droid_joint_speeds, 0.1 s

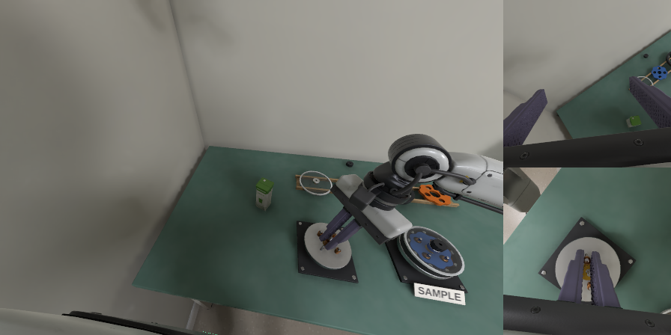R joints 80 52 -82 121 -84 84 -52, 349 -147 98, -13 22 -97, 87 50 0, 11. L joints 151 -15 127 44 -110 -94 137, 587 184 602, 57 -31 -76, -48 -88 0, 128. Torso joints 394. Base. Camera 151 13 516, 71 11 -70, 16 -99 0

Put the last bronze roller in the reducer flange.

[-0.08, -0.04, -0.05, 0.03, -0.11, -0.07, 0.06, 0.94, 0.00, 0.00, 0.00, 0.01, 0.00, 0.00, -0.01, 0.00, 0.000, 0.000, 0.000, 0.00]
